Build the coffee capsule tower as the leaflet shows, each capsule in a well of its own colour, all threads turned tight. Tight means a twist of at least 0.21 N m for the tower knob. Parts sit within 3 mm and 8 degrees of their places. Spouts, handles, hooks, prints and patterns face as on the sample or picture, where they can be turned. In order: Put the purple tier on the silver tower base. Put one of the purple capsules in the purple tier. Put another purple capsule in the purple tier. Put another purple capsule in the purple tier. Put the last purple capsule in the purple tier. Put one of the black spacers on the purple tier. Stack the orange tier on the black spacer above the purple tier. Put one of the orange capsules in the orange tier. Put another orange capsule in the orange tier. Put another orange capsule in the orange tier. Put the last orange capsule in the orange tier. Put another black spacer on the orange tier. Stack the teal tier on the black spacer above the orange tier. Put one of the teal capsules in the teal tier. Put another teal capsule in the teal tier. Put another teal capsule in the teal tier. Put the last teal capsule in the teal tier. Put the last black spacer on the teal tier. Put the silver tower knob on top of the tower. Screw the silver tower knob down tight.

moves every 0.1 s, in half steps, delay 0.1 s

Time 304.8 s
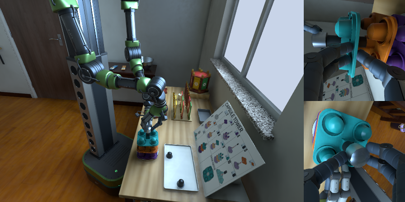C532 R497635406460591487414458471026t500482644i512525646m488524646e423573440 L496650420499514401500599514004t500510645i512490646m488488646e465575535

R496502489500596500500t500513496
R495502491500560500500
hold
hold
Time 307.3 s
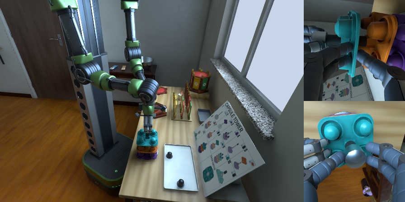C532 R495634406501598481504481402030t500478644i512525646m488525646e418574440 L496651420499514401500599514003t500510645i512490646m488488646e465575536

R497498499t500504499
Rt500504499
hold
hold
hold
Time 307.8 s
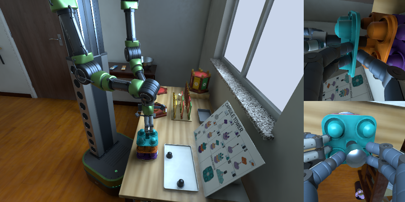C532 R495634407503599483512483402030t500479644i512525646m488525646e420573439 L496651420499514401500599514003t500510645i512490646m488488646e465575536

hold
Rt500499501i500500501
Rt500497502i500497501m500496501
Rt500497501
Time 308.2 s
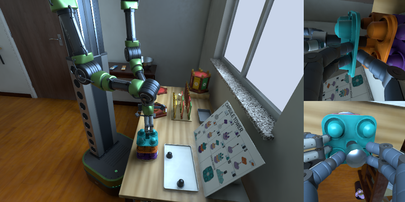C532 R495634407503599483512483402030t500478645i512525646m488525646e420573439 L496651420499514401500599514003t500510645i512490646m488488646e465575536

Ri500495500m500496500
Ri500495500m500494500
Ri500495500
Ri500495500m500499500
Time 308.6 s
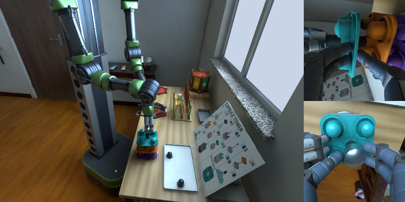C532 R495634406502598483512483402028t500475645i512520647m488520647e420573439 L495651420499514401500599514003t500510645i512490646m488488646e465575536

Ri500495500
Rt500502500i500498500m500497499
Rt500515495i500489496m500486495
Rt500524490i500482492m500479492
R499502503500510500500t500524490i500482492
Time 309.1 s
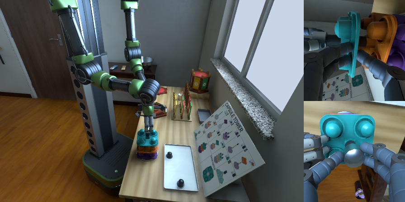C532 R495634406502598483512483402024t500477645i512517647m488519647e420573439 L496651420499514401500599514003t500510645i512490646m488488646e465575536

R500504500500526500500i500482492m500479492
R500506500500550500500
R500508500500572500500
R500510500500586500500t500526489i500480492m500476490
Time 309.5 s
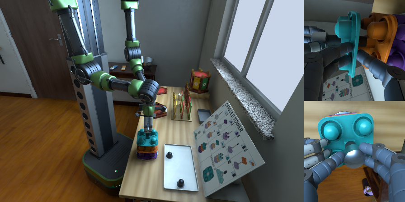C532 R496634406499598483495483402022t500478644i512515646m488518646e419573439 L496651420499514401500599514003t500510645i512490646m488488646e465575536

R501508502500594500500t500528486i500478490m500473488
R500508500500596500500t500530485i500476489m500472487
R502506499499598498500t500529486m500471487
R500506500499598498500t500528487
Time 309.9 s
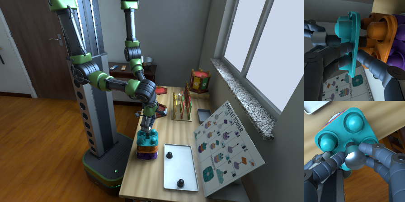C532 R496635406490598485447483417020t500480643i512515645m488519646e417574441 L495651420499514401500599514003t500510645i512490646m488488646e465575536

R500504500499598498500
R500504500500598500500
R502504499500598500500
R502504499500598500500
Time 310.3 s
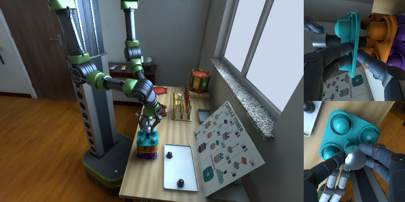C532 R496635405484598492411483457019t500480643i512515645m488519647e413575443 L495651420499514401500599514003t500510645i512490646m488488646e465575536

R502504499499598498500
R500504500499588498500
R500504500499572498500
R503504501499548498500t500527487m500470485
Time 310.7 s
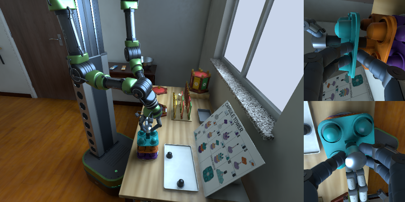C532 R496635405483599501402483508019t500481643i512515645m488519647e411575444 L495651420499514401500599514003t500510645i512490646m488488646e465575536

R503504501500528500500
hold
hold
hold
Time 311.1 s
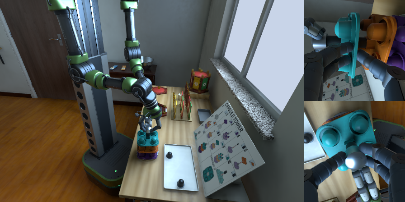C532 R496635405483599504404483523019t500481643i512515645m488519647e410575445 L495651420499514401501599514003t500510645i512490646m488488646e465575536

hold
R503496501500502500500t500518493i500484494m500479492
R501490502500504500500t500504499i500496499m500495499
Rt500499500i500501500m500501500
R503490501498498501500t500498500i500502500m500502500
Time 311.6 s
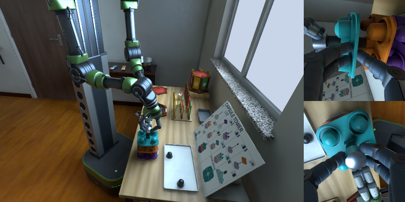C532 R496634405483598505405483525021t500480643i512516646m488520647e410575445 L495651420499514401500599514003t500510645i512490646m488488646e465575536

R503492503499476504500t500497499i500503499m500502499
R504496505499450511500t500496500i500505499m500504499
R502500506500416519500t500494501i500508500m500505499
R502504508498390526500t500496502i500509500
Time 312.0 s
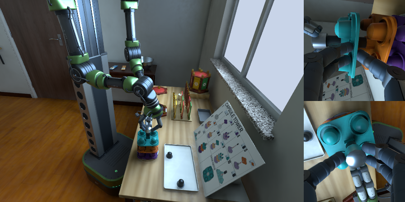C532 R496633405481598502403481515029t500476643i512520646m488524647e412575444 L496651420499514401500599514003t500510645i512490646m488488646e465575536

R502504508493372530500t500498502i500505501m500502500
R501504510488366529500
R497502509486362521500t500500501
R495500510488362514500
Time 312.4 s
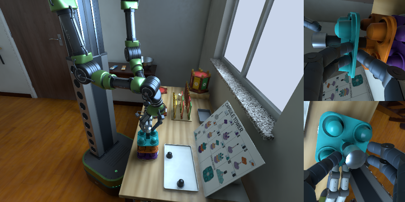C532 R496634406470594482418465454038t500472645i512528646m488527647e418574442 L496651420499514401500599514003t500510645i512490646m488488646e465575536

R492500507494362506500
R491500505497362503500
R491500503501362502500
R490500501500362500500
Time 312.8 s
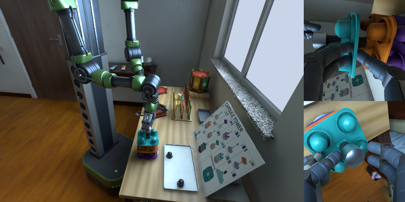C532 R495634406489590459476457413039t500472646i512528647m488527647e416574443 L496651420499514401500599514003t500510645i512490646m488488646e465575536

R489500499500362500500
R491500499500362500500
R491500497501362502500
R492500496501362502500
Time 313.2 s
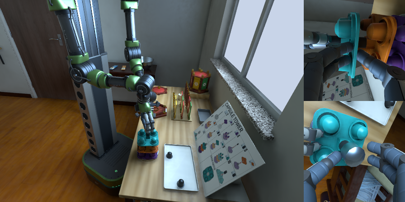C532 R495634406522590463544457421039t500471646i512527647m488527647e410575445 L496651420499514401500599514003t500510645i512490646m488488646e465575536

R494500496501362502500
R494500496498362501500
R496498495498362501500
R498498494498360501500
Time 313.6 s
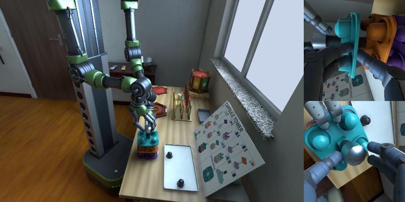C532 R495634405541590488587457476038t500472646i512527647m488527647e409575445 L496651420499514401500599514003t500510645i512490646m488488646e465575536

R500498494499360503500
R500500494499360503500
R502500493499362503500
R503500495498362501500
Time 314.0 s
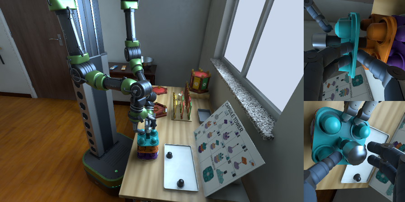C532 R495634405537590521579457545038t500472646i512527647m488527647e412575443 L496651420499514401500599514003t500510645i512490646m488488646e465575536

R505498496498362501500
R506498498498362501500
R506498500498362501500
R506498500500364500500
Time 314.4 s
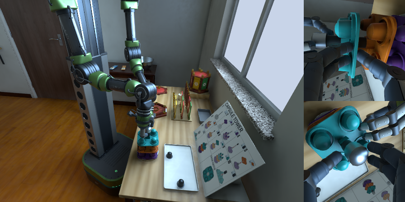C532 R495635405512591541524458587038t500472646i512527647m488527647e418574440 L496651420499514401500599514003t500510645i512490646m488488646e465575536

R506498500500382500500
R504498501500408500500
R503498501497442499500
hold
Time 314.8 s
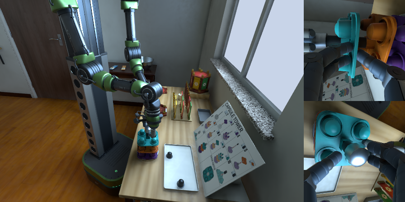C532 R496634404483590539463457583038t500472646i512527647m488527647e423573438 L496651420499514401500599514003t500510645i512490646m488488646e465575536

hold
R498500501500498500500
hold
hold
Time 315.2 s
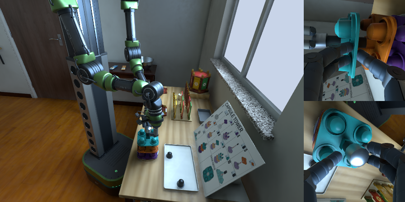C532 R496634404478591536453458578039t500472646i512527647m488528647e423573438 L496651420499514401500599514003t500510645i512490646m488488646e465575536

Rm500499500
Rt500505500i500495500
hold
Rt500505500i500495500
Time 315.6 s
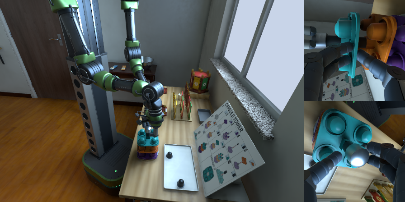C532 R496635404478591536453458578037t500473646i512527647m488528647e423573438 L496651420499514401500599514003t500510645i512490646m488488646e465575536

Rt500505500i500501500
R498498501t500505500i500501500
Rt500505500
Rt500502499i500496499m500498499
Rt500505498i500493499m500494499
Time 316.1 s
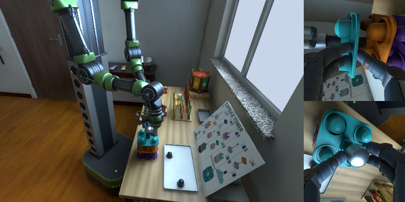C532 R496634404478591536453458578030t500480646i512526647m488528647e423573438 L496651420499514401500599514003t500510645i512490646m488488646e465575536

Rt500508497i500491498m500492498
Rt500508497
R498498501500512500500t500509497m500492498
R496498501500534500500i500493498
R494498500500568500500
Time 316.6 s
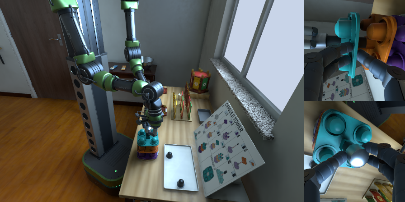C532 R496635404479591536456458579027t500481645i512523647m488526646e423573438 L496651420499514401500599514003t500510645i512490646m488488646e465575536

R492500501502602499500
R490500501502628499500
R491500503500642500500
R491500505500648500500
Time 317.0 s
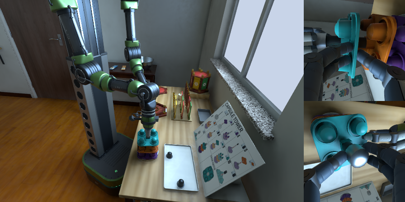C532 R495635404503591542505458590026t500481645i512523647m488526646e420573439 L495651420499514401500599514003t500510645i512490646m488488646e465575536

R493500504500648500500
R496500506500650500500
R498498507500650500500
R498500507500650500500
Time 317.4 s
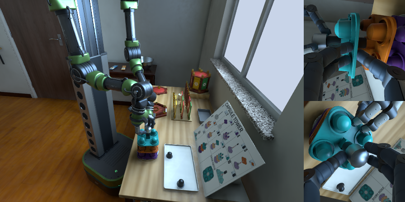C532 R494635405533591526570458557026t500481645i512523647m488526646e413575442 L495650420499514401501599514003t500510645i512490646m488488646e465575536

R500500506500648500500
R500500506502648499500
R500500506502650499500
R502500506502650499500
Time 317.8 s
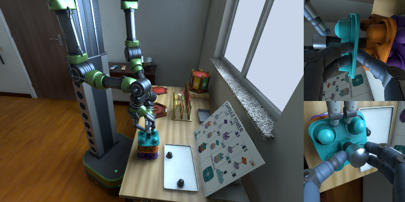C532 R495635406542590493589457486026t500481645i512523647m488525646e409575445 L496650420499514401500599514003t500510645i512490646m488488646e465575535

R504500505500650500500
R505500503500650500500
R507500502499650498500
R506500500501650497500
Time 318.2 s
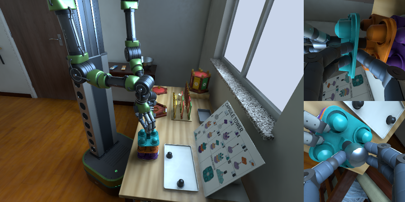C532 R495635407522590464549457424027t500480645i512523647m488524646e410575445 L496650420499514401501599514003t500510645i512490646m488488646e465575535

R506500500501650497500m500496499
R505500496501650497500
R506502494499650498500
R504502492499650498500
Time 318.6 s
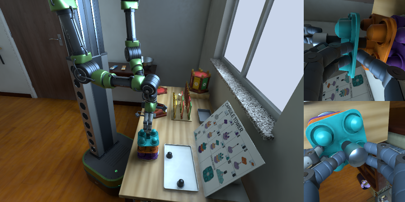C532 R496634407488591459476458413027t500479645i512522647m488524646e416574443 L496650420499514401500599514003t500510645i512490646m488488646e465575535

R503502491497650499500
R501502489497650499500
R501502489497650499500 Lt500487494i500510496
R498502488499636498500
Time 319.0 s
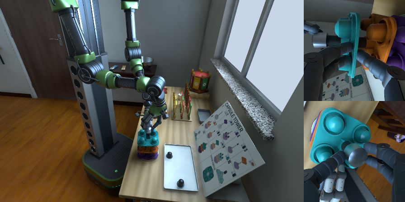C532 R497634406462591481419458460027t500479645i512522647m488524646e422573441 L496651420499514401500599514003t500510645i512490646m488488646e465575536

R496500489499614498500
R495500491498580501500
R496500495498546501500
hold
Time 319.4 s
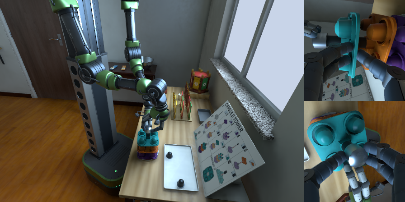C532 R497635405459591507410458513026t500480645i512522647m488524646e424572439 L496651420499514401500599514004t500510645i512490646m488488646e465575536

hold
hold
hold
R496498499501502502500t500507498i500495499m500496499
R496498499501504502500t500502500i500498500m500499500
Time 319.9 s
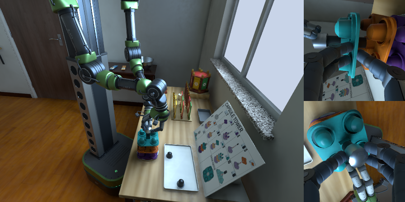C532 R497635405459591508411459519026t500480645i512522647m488524646e425572439 L496651420499514401500599514004t500510645i512490646m488488646e465575536

Rt500499500i500501500m500501500
R496498499498498501500t500498500i500502500m500502500
R496500501498476501500t500497500i500504500m500503500
R496500506500450500500t500497500i500504500m500504500
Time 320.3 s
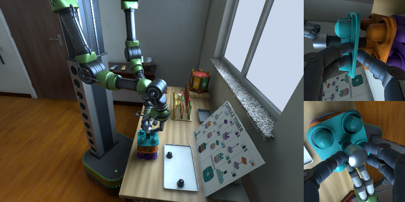C532 R497635405459591509411458520030t500478645i512524647m488526647e425572439 L496651420499514401500599514004t500510645i512490646m488488646e465575536

R497500509500414500500i500502500m500502500
R497500509500386500500t500498500m500499500
R497498511500368500500
R495498510500362500500t500500499m500498500
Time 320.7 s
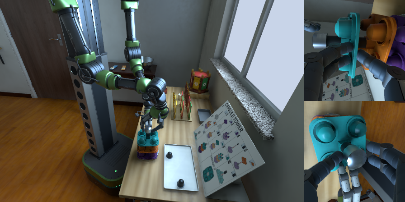C532 R496635405459591492411458484037t500474646i512527647m488528647e423573440 L496651420499514401500599514004t500510645i512490646m488488646e465575536

R492498509500360500500t500501499
R492500507500358500500
R492500507501358502500
R491500505501358502500t500503500
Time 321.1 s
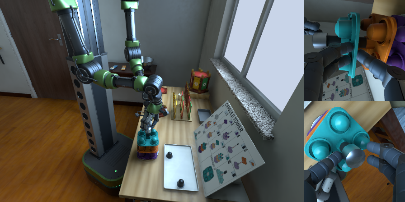C532 R496634406477590464449457425037t500473645i512527647m488527647e418574443 L496651420499514401500599514004t500510645i512490646m488488646e465575536

R491500503501358502500
R489500499500358500500
R489500497500358500500
R490500495500358500500t500503499
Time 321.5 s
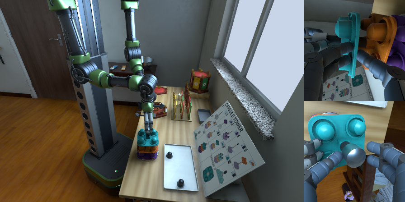C532 R495635406509590458519457412036t500473645i512527647m488527647e412575445 L496651420499514401500599514004t500510645i512490646m488488646e465575536

R492498494501358502500t500503499
R494498494501358502500
R496500493499358503500
R498500492498358501500
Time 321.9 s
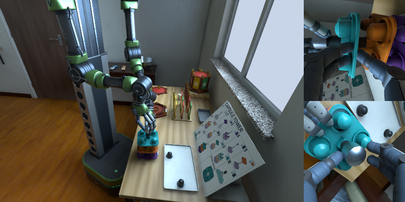C532 R494635406537590478577457452035t500475645i512527647m488527647e409575445 L495651420499514401500599514004t500510645i512490646m488488646e465575536

R498500494498358501500t500502500
R498498494499358503500
R500498494499358503500
R502498493498358501500
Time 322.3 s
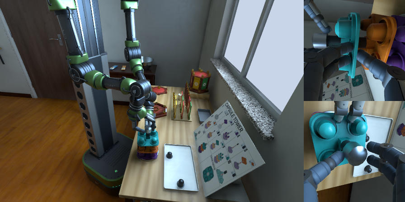C532 R495635405542590510588457522034t500476645i512527647m488527647e411575444 L496651420499514401500599514004t500510645i512490646m488488646e465575536

R503500495500358500500
R505498496498362501500t500496501
R503498497498380501500
R504498499498406501500
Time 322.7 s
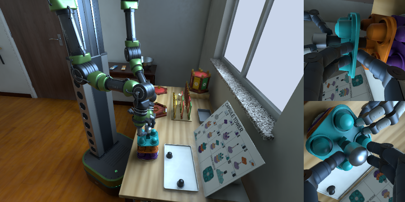C532 R495635405522590537545457578034t500476645i512527647m488527647e416574441 L496651420499514401500599514004t500510645i512490646m488488646e465575536

R500498500498440501500t500498500
hold
R498500501
hold
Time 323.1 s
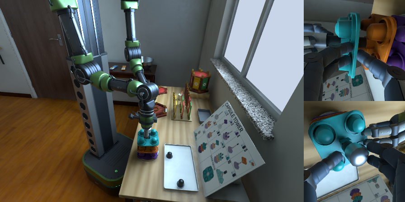C532 R495635404504591542509458590037t500472646i512527647m488527647e419573439 L496651420499514401500599514004t500510645i512490646m488488646e465575536

hold
hold
Rt500505500i500494500
hold
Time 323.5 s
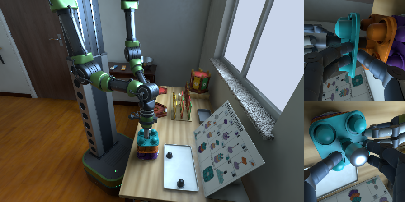C532 R495635404504591542508458590038t500472646i512527647m488527647e419573439 L496651420499514401500599514004t500510645i512490646m488488646e465575536

Rt500505500i500499500
Rt500505500i500500499
Rt500505500
Rt500505500
